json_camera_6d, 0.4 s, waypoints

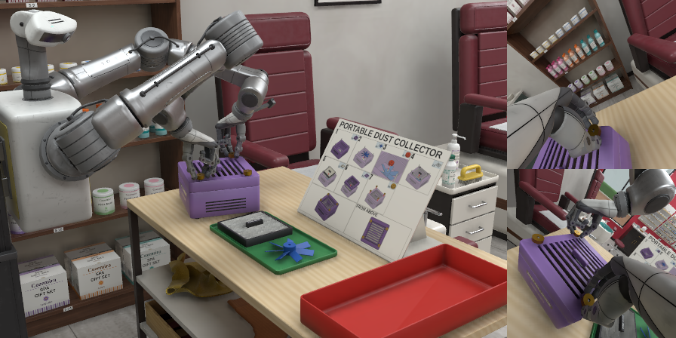R -150 12 1706, 1 95 31, 82 -18 54, 21, tips 15 30 134, 26 67 135, 6 68 135, -11 45 61. L -67 -54 1909, 1 95 31, 71 21 -67, 19, tips 16 -32 134, 25 -66 135, 7 -68 135, -11 -43 70. Base. Camera 669, -1 -95 -31
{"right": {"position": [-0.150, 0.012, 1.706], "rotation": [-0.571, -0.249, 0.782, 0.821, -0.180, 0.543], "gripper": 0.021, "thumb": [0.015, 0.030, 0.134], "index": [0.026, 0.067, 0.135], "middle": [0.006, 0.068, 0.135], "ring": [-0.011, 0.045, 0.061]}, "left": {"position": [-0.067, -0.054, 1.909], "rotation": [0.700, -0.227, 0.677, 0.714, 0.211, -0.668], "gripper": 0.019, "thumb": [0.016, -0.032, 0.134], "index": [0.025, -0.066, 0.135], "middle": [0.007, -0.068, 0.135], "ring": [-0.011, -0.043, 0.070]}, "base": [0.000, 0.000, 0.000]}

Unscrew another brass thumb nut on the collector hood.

{"right": {"position": [-0.152, 0.011, 1.706], "rotation": [0.303, -0.295, 0.906, 0.953, 0.082, -0.292], "gripper": 0.027, "thumb": [0.015, 0.027, 0.133], "index": [0.026, 0.071, 0.135], "middle": [0.006, 0.072, 0.135], "ring": [-0.011, 0.045, 0.061]}, "left": {"position": [-0.067, -0.053, 1.911], "rotation": [-0.131, -0.308, 0.942, 0.991, -0.052, 0.121], "gripper": 0.003, "thumb": [0.017, -0.046, 0.130], "index": [0.025, -0.062, 0.134], "middle": [0.006, -0.062, 0.132], "ring": [-0.011, -0.043, 0.066]}, "base": [0.000, 0.000, 0.000]}
